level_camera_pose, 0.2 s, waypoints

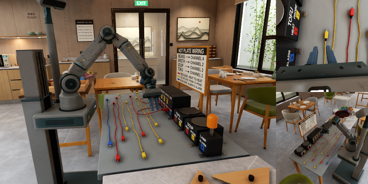R 92 358 1012, 16 87 -47, -95 0 -32, 23. Base. Camera 441, -1 24 97, 100 3 0
R523590503516587453405500468023 B500500500

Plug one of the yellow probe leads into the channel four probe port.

R524593488507587451401500485023
